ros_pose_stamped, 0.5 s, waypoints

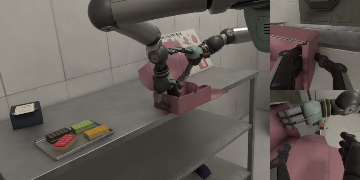R 500 17 975, 27 92 -27, 7 27 96, 124, tips 0 -72 145, 23 70 147, 0 69 147, -23 70 147. L 462 117 832, 9 -24 -97, 5 97 -24, 3, tips 0 6 142, 23 -14 145, 0 -15 146, -23 -15 146. Base. Camera -222 851 1214, 74 -61 -29, -66 -75 -10
right_pose: {position: {x: 0.4999, y: 0.0173, z: 0.9754}, orientation: {x: 0.108, y: 0.791, z: 0.596, w: 0.088}}
right_gripper: {position: 0.1236}
right_thumb: {thumb_x: 0.0000, thumb_y: -0.0719, thumb_z: 0.1451}
right_index: {index_x: 0.0230, index_y: 0.0699, index_z: 0.1466}
right_middle: {middle_x: 0.0000, middle_y: 0.0694, middle_z: 0.1468}
right_ring: {ring_x: -0.0230, ring_y: 0.0698, ring_z: 0.1470}
left_pose: {position: {x: 0.4623, y: 0.1168, z: 0.8322}, orientation: {x: 0.020, y: 0.991, z: -0.122, w: 0.048}}
left_gripper: {position: 0.0032}
left_thumb: {thumb_x: 0.0000, thumb_y: 0.0062, thumb_z: 0.1418}
left_index: {index_x: 0.0230, index_y: -0.0144, index_z: 0.1446}
left_middle: {middle_x: 0.0000, middle_y: -0.0147, middle_z: 0.1458}
left_ring: {ring_x: -0.0230, ring_y: -0.0151, ring_z: 0.1459}
base: {forward: 0.0000, left: 0.0000, turn_left: 0.000}

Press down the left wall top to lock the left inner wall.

right_pose: {position: {x: 0.5336, y: 0.1166, z: 0.9665}, orientation: {x: 0.136, y: 0.768, z: 0.616, w: 0.111}}
right_gripper: {position: 0.1237}
right_thumb: {thumb_x: 0.0000, thumb_y: -0.0720, thumb_z: 0.1452}
right_index: {index_x: 0.0230, index_y: 0.0699, index_z: 0.1465}
right_middle: {middle_x: 0.0000, middle_y: 0.0698, middle_z: 0.1467}
right_ring: {ring_x: -0.0230, ring_y: 0.0701, ring_z: 0.1469}
left_pose: {position: {x: 0.4624, y: 0.1175, z: 0.8314}, orientation: {x: 0.019, y: 0.991, z: -0.121, w: 0.047}}
left_gripper: {position: 0.0000}
left_thumb: {thumb_x: 0.0000, thumb_y: -0.0143, thumb_z: 0.1293}
left_index: {index_x: 0.0230, index_y: -0.0036, index_z: 0.1402}
left_middle: {middle_x: 0.0000, middle_y: -0.0039, middle_z: 0.1421}
left_ring: {ring_x: -0.0230, ring_y: -0.0016, ring_z: 0.1405}
base: {forward: -0.0001, left: 0.0000, turn_left: 0.000}
